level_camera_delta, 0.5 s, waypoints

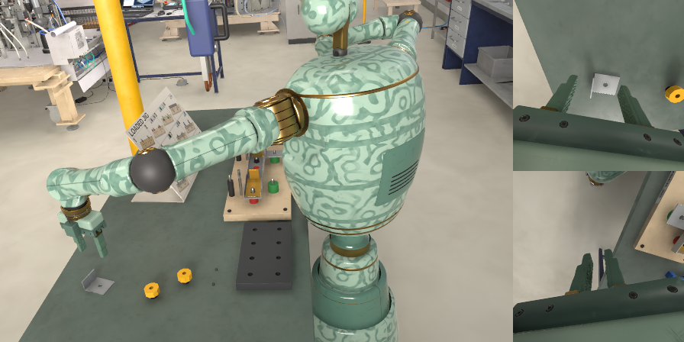R 210 614 1531, 0 100 0, -89 0 -45, 20. L -496 737 911, 1 100 2, 91 0 -42, 63. Base. Camera 1693, -4 50 86, 100 8 0

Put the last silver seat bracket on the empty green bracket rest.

R500500500 L476503473500493501500 B500500500
